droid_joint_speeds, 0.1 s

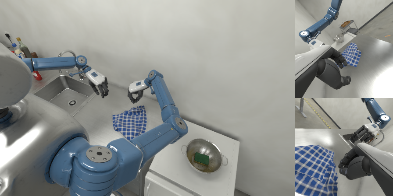R joints 57 18 -62 67 95 -79 -76, 746 14 206, -3 8 -100, -38 92 9, 0, tips 22 60 176, 34 74 177, 9 73 177, -14 57 93, -30 56 84. L joints 63 58 -80 90 123 -61 -80, 660 271 232, -3 -17 -98, 9 98 -17, 43, tips 21 -34 177, 34 -99 178, 9 -99 178, -14 -57 94, -30 -56 84. Torso joints 637. Camera -10 -437 1149, 63 29 -72, 45 -89 3

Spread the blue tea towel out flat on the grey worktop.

[0.00, -0.06, -0.01, -0.16, 0.00, -0.03, -0.13, 1.00, -0.005, -0.083, 0.024, 0.014, 0.068, 0.015, 0.004, 0.063, 0.018, 0.000, 0.000, 0.000, 0.000, 0.000, 0.000, 0.00, 0.00, 0.00, 0.00, 0.00, 0.00, 0.00, 0.68, 0.000, 0.000, 0.000, 0.000, 0.000, 0.000, 0.000, 0.000, 0.000, 0.000, 0.000, 0.000, 0.000, 0.000, 0.000, 0.000]
